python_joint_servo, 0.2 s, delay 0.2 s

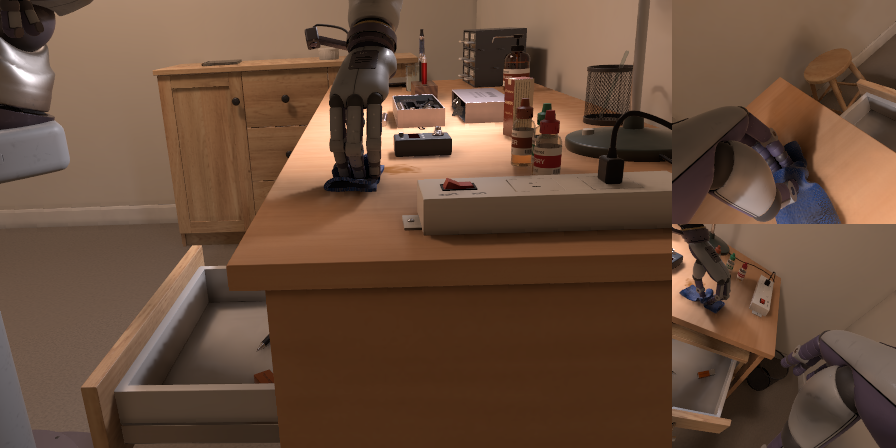R joints -44 37 108 -58 20 55, 477 137 960, 0 0 -100, 80 60 0, 106, tips 16 -12 136, 28 115 137, 5 116 138, -18 116 134. L joints 36 48 60 27 57 -96, 528 517 769, 2 -3 -100, -73 68 -4, 8, tips 18 -43 134, 24 -67 137, 5 -68 136, -13 -68 134. Camera 1140 126 942, -81 48 -32, 52 85 -5
right.servo_j([-0.771, 0.650, 1.884, -1.012, 0.344, 0.955])
right.gripper.move(0.106)
right.move_thumb(0.016, -0.012, 0.136)
right.move_index(0.028, 0.115, 0.137)
right.move_middle(0.005, 0.116, 0.138)
right.move_ring(-0.018, 0.116, 0.134)
left.servo_j([0.628, 0.837, 1.055, 0.477, 0.991, -1.675])
left.gripper.move(0.008)
left.move_thumb(0.018, -0.043, 0.134)
left.move_index(0.024, -0.067, 0.137)
left.move_middle(0.005, -0.068, 0.136)
left.move_ring(-0.013, -0.068, 0.134)

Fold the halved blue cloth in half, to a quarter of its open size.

right.servo_j([-0.772, 0.650, 1.883, -1.011, 0.344, 0.954])
left.servo_j([0.626, 0.842, 1.054, 0.476, 0.989, -1.673])
left.gripper.move(0.012)
left.move_thumb(0.017, -0.040, 0.136)
left.move_index(0.024, -0.066, 0.137)
left.move_middle(0.005, -0.068, 0.138)
left.move_ring(-0.013, -0.066, 0.134)
